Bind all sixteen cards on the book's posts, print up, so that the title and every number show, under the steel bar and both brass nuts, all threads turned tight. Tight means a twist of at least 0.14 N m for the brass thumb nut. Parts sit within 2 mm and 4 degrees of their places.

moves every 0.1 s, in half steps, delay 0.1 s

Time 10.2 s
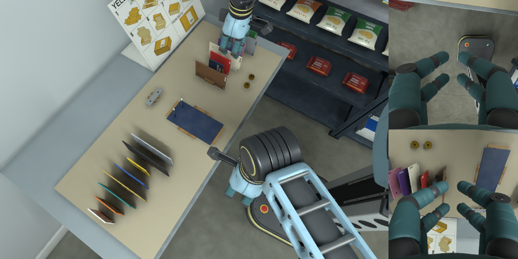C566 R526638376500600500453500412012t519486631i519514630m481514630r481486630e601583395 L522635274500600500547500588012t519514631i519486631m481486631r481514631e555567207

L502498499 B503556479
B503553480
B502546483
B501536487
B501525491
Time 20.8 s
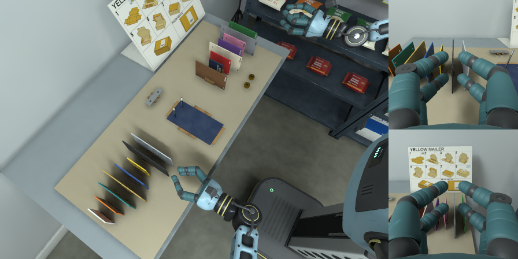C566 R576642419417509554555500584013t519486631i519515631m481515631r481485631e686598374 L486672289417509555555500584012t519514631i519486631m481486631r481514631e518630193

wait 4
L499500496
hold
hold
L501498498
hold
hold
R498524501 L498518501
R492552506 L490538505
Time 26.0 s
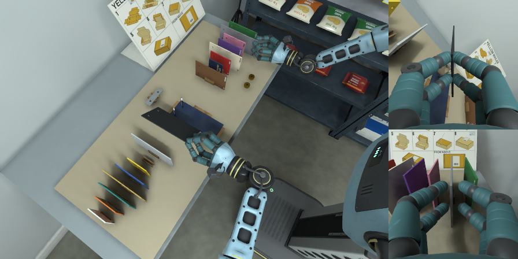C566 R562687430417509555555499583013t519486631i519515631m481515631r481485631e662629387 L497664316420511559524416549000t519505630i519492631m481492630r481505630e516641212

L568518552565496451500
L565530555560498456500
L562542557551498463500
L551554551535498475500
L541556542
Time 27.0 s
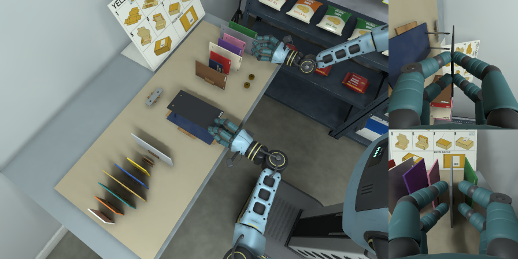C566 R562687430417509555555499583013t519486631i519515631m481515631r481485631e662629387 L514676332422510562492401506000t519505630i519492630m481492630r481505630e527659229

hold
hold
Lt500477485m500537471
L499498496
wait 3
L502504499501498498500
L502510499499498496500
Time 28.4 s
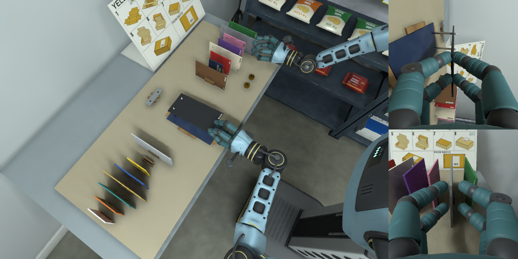C566 R562687430417509555555499583013t519486631i519515631m481515631r481485631e662629387 L514681333422516561487401509000t519505630i519492630m481492630r481505630e528660229

L499544498495500490500
L498546499493500489500
L501542498493500489500
L501530498
hold
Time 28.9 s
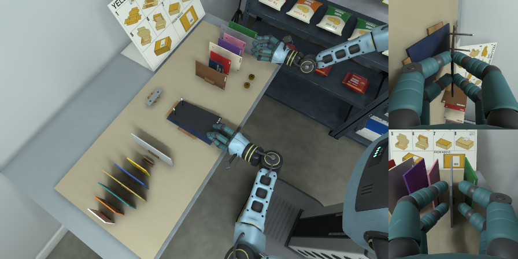C566 R562687430417509555555499583013t519486631i519515631m481515631r481485631e662629387 L514690333423523560481403513000t519505630i519492630m481492630r481505630e529660230

hold
hold
hold
Rt500504500i500496500m500496500r500504500 L499504498495498494500t500482490i500530480m500530480r500473481
R501496498 L498506499491496489500t500494497i500511495m500511495r500490495
Rt500504500i500496500m500496500r500504500 L498508501486494483500t500501500i500499500m500499500r500501500
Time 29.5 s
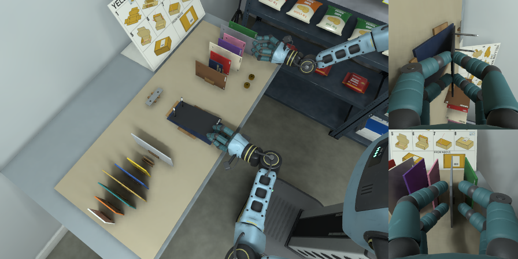C566 R562687430417509555555499583012t519486631i519514631m481514631r481486631e662629387 L514691333424524560479403513000t519505630i519492630m481492630r481505630e529660230

Rt500504500i500496500m500496500r500504500 L498510501485492481500t500503500i500497500m500497500r500503500
Rt500504500i500496500m500496500r500504500 L496510501483492480500t500504500i500495500m500495500r500505500
Rt500504500i500496500m500496500r500504500 L496512501483492480500t500507500i500494500m500494500r500507500
R501492498t500505500i500501500m500496500r500499500 L496512501483492480500t500507500i500495500m500494500r500507500
R501482498t500501500i500499500r500501500 L500510500485492481500i500498500m500497500r500504500
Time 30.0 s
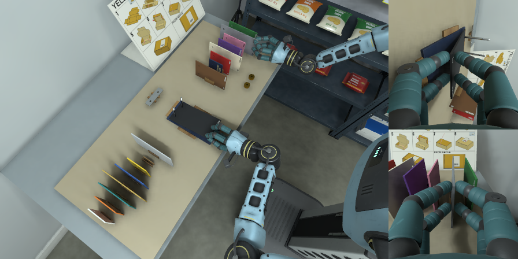C566 R562687430417509555555499583001t519492631i519509631m481508631r481490631e662629387 L513693333425539553467408522007t519510630i519487631m481487631r481510630e529660232

R501460498t500510495i500484492m500485493r500516492 L508506494488488486500t500502501r500502501
R499434498t500519488i500469480m500472481r500530481 L518502489492482491500i500501500
R501402498t500526482i500461470m500464471r500538471 L526500483497478497500m500502500
R500380494499500502500r500536473 L531500480501476498500
R493370481492500506500t500524484i500463472 L532500478500476500500
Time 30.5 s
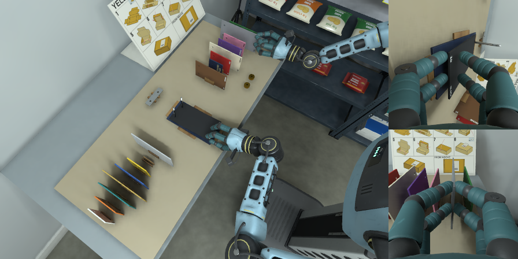C566 R562679430417509555556499583000t519495630i519508630m481506630r481493630e665624387 L514695332424550543457413525014t519515631i519485631m481484631r481515631e531661236

R483378461484500512500 L529494475498478501500
R464416428469500520500 L516474463488490505500
R450458399456502528500 L497452447478502510500
R438492376446502534500 L476440434465516519500
R434508367441504536500 L459442431456526528500
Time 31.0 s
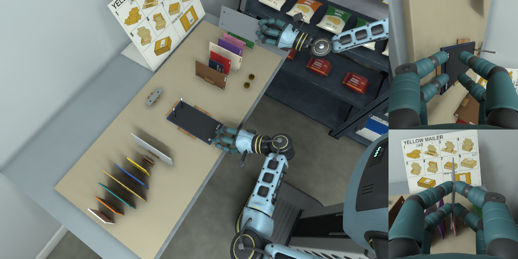C566 R558659422417510555556516582000t519495630i519508630m481506630r481493630e670616386 L519692327420550532456413524013t519515631i519485631m481486631r481515631e533663238

R433512364438502538500 L448460438448530540500
R435514365438504539500e433562513 L441478446443532549500
R435514365438504539500 L439494454441534555500
R435514363438502538500 L438500458441534555500
R433514362438502538500 L435504459441534555500
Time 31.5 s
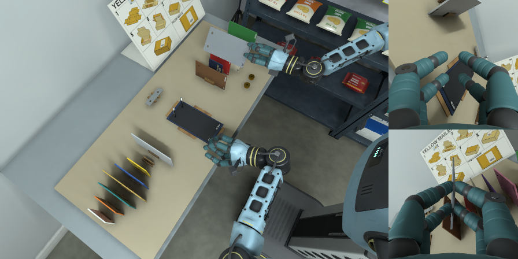C566 R545661397416511553548560564000t519495630i519508630m481506630r481493630e660627388 L509685315414539533486420558013t519515631i519485631m481486631r481515631e523655228

R433516362438502538500 L436506457441534555500
R433516362438504538500 L436504457441534557500e469446457
R435516363438504538500 L436504457441534557500
R435514363438504538500 L436504457441534555500
R437516365439502536500 L435506459442534553500
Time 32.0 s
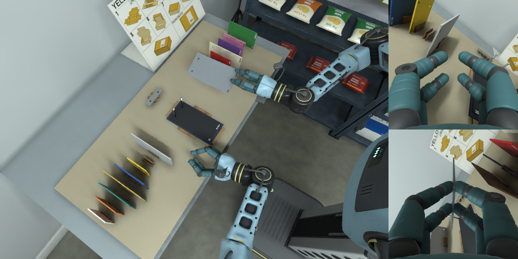C566 R532665370414511550530590531000t519495630i519508630m481506630r481493630e642644384 L497685308412521542528452583013t519515631i519485631m481486631r481515631e517645220

R440526375446502532500 L433506467445532550500
R444540389456502526500 L433506479454528542500
R456550411471500518500 L434506498468518530500
R467554436484500510500 L441504515
R481542461 L459502519
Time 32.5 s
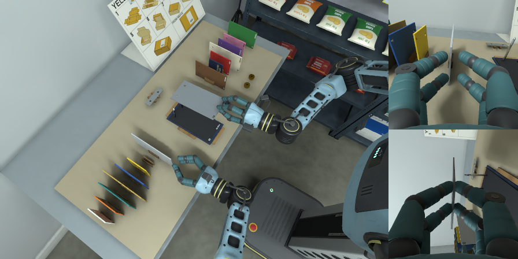C566 R520670347413510549510599497000t519495630i519508630m481506630r481493630e626660370 L483687303417510554554495584013t519515631i519485631m481486631r481515631e514637212

hold
hold
R502502499
hold
hold
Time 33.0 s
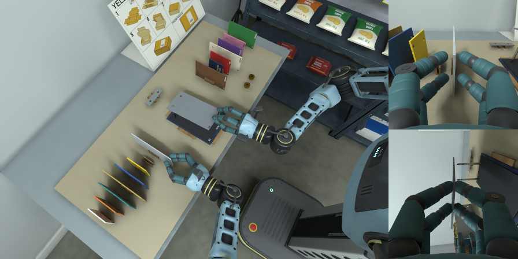C566 R517676342413510548509599495000t519495630i519508630m481506630r481493630e623663365 L478687305417509555555499583013t519515631i519485631m481486631r481515631e513636214

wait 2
L504498501
R503498503 L506498502
hold
L504498501
hold
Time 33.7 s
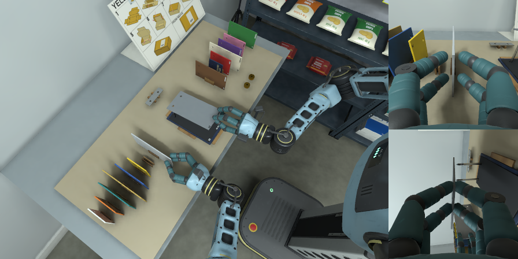C566 R517676342413510548509599495000t519495630i519508630m481506630r481493630e624663365 L478687305417509555555499583013t519515631i519485631m481486631r481515631e513636214

hold
R502504499499502498500
R501510498497504497500
R501516498495504494500
R501520498495502494500
R502528499496502493500t500523485i500463471m500465471r500535474
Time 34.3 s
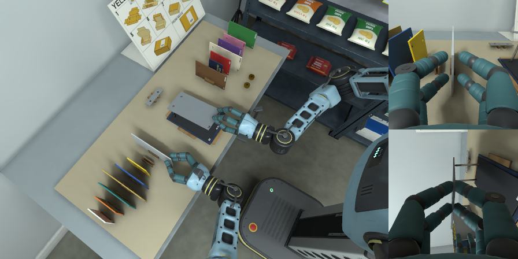C566 R517677342414512549510599493000t519495630i519508630m481506630r481493630e623663365 L478687305417509555555499583013t519515631i519485631m481486631r481515631e513636214

R502534501494500492500
R502540501492500491500e494502498
R500542500492500491500
R500544500493500489500
R500542500495500490500
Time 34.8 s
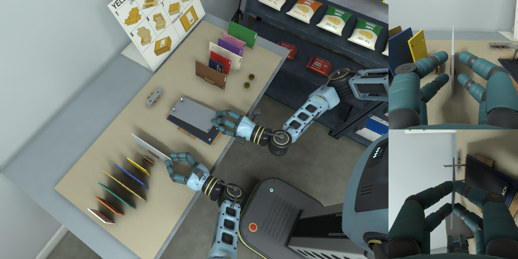C566 R517684343415519549515598489000t519495630i519508630m481505630r481493630e623664364 L478687305417509555555499583013t519515631i519485631m481486631r481515631e513637214

R502530501496500493500
hold
hold
R502500499498500499500
hold
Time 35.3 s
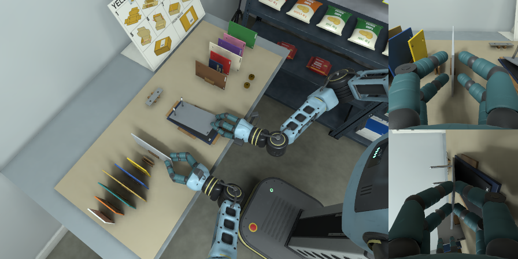C566 R517690343416524548520597487000t519495630i519508630m481505630r481493630e623665363 L478687305417509555555499583013t519515631i519485631m481486631r481515631e513637214

hold
R502502501496502493500t500518489i500470480m500472480r500528482 L502500499t500494500i500505500m500504500r500494500
R499506502493506488500t500506497i500489495m500489495r500510496
R498510501491508481500t500499500i500501500m500501500r500499500 Lt500494500i500505500m500504500r500494500
R497510503490510478500t500497500i500503500m500503500r500497500 L502500499t500494500i500505500m500505500r500494500
R497512503488510478500t500496500i500505500m500504500r500495500 Lt500495500i500505500r500494500
